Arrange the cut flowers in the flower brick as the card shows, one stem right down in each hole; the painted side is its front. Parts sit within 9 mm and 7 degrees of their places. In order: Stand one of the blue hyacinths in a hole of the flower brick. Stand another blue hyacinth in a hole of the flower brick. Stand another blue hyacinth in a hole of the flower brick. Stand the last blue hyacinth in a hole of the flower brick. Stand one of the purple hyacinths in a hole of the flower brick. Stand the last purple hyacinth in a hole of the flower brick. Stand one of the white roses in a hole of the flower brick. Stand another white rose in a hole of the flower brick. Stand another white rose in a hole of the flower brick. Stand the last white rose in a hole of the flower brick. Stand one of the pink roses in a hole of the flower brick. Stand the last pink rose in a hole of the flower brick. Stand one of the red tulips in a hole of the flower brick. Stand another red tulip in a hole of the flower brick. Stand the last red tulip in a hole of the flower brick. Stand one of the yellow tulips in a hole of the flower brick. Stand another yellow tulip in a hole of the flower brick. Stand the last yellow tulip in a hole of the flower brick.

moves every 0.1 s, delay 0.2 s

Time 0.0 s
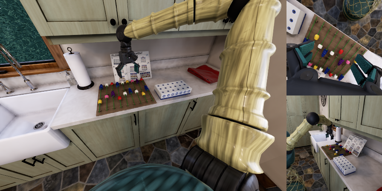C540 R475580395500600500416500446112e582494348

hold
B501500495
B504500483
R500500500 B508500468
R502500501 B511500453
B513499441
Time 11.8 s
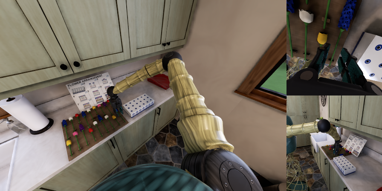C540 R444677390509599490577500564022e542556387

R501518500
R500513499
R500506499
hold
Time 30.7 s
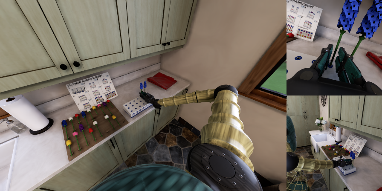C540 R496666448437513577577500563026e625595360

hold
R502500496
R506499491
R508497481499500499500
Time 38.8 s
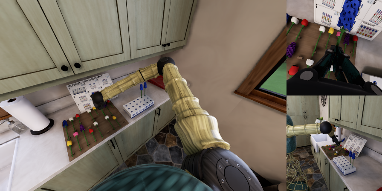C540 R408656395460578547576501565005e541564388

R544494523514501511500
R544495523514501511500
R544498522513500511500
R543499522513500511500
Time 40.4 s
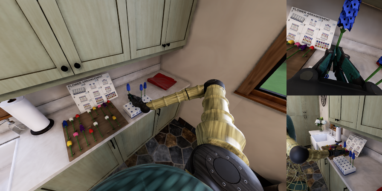C540 R467655424436513576577500564005e611592370

hold
R500503500
R500507499
R500512499
R500516499
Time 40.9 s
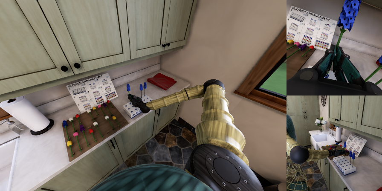C540 R467656424436513576577500564005e610592371

R500520499
R499521500
R499520500
R499517499
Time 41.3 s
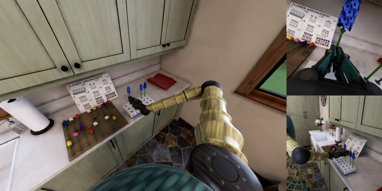C540 R467666424436513576577500564005e607596372

R500509499
hold
hold
hold
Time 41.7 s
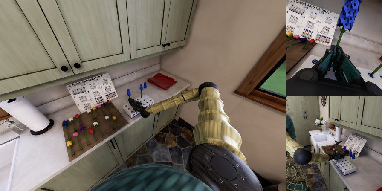C540 R467669423437513576577500564005e606598372

hold
hold
R499500499
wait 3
R499500500500500500520
hold
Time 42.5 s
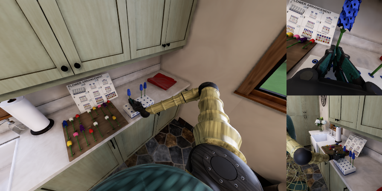C540 R467669423437513576577500564005e606598372

hold
R500499499
R502499496
R506499491
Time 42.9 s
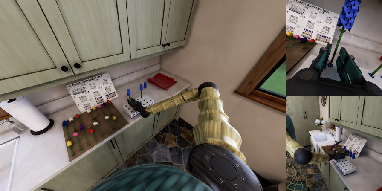C540 R467669423437513576577500564026e606598372

R509497480
R508493467498500498500e515498492
R497488458495500496500
R482485456493500495500
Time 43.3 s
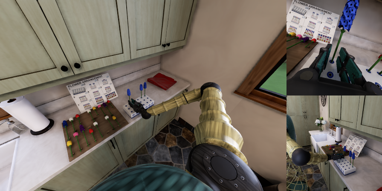C540 R470668415437515576577500564026e610597370

R468488460492500493505
R458493466490500491500
R453496471489500490506
R451499474488500490500
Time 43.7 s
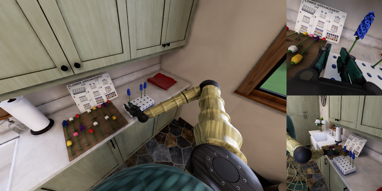C540 R456663396440533572577500564034e601593376

R449501476488500490504
R448502477488500490500e435489519
R449503479488500490500
R451504480487500490500
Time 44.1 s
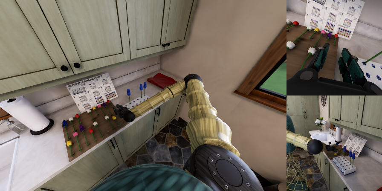C540 R434664386446554565577500564040e575589385

R452504481487500490500
R452503482488500490500
R453505482488500490500
R454505482488500490500
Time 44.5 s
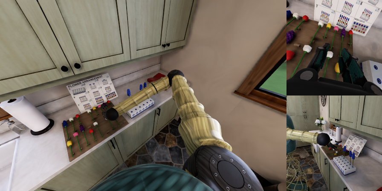C540 R416666379454570555577500564040e547583389

R454505483488500490500
R453505483487500489500
R453506483487500489500
R453505483487500490500e448508489
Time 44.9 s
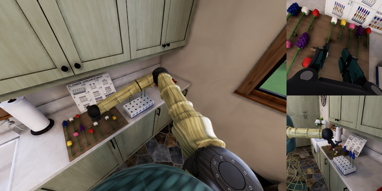C540 R393669371469587538577500564040e521579387

R454506483487500490500
R454506483488500490500
R453505483488500491500
R453505482488500491500
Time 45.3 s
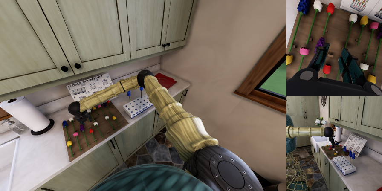C540 R375672364482596523577500564040e497582380

R454506483488500490500e447521472
R454506484488500490500e443522466
R455506484489500491500
R458503485490500492500
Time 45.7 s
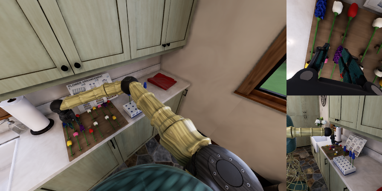C540 R355673357497600503577500564040e473589368

R468505487492500494500
R479502492495500496500
R490501497498500498500
hold
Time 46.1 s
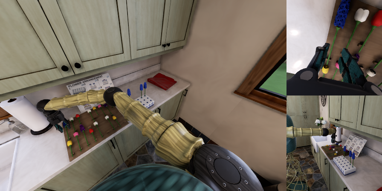C540 R341676351508599490577500564040e455596352

hold
hold
R500500500
R500504499500500500483
